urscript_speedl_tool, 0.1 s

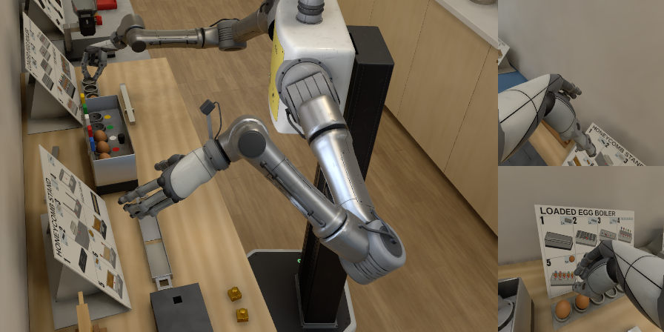R -497 1102 1747, -22 89 -40, -93 -8 35, 13, tips 16 36 135, 26 65 135, 7 66 135, -11 44 72. L -166 772 840, -76 56 33, 37 -5 93, 104, tips 9 10 133, 25 -112 135, 6 -113 135, -11 -113 131. Base. Camera 1267, 4 65 76, 100 -6 0

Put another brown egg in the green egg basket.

speedl(in_tool([-0.131, 0.037, 0.116, 0.14, 0.04, -0.26]), a=5) # right
rq_move(174) # right
set_thumb([-0.006, -0.033, 0.000]) # right
set_index([0.000, 0.037, 0.000]) # right
set_middle([0.000, 0.039, 0.000]) # right
set_ring([0.000, 0.000, 0.000]) # right
speedl(in_tool([0.000, 0.000, 0.000, 0.00, 0.00, 0.00]), a=5) # left
rq_move(0) # left
set_thumb([0.000, 0.000, 0.000]) # left
set_index([0.000, 0.000, 0.000]) # left
set_middle([0.000, 0.000, 0.000]) # left
set_ring([0.000, 0.000, 0.000]) # left
set_base([0.000, 0.000, 0.00])
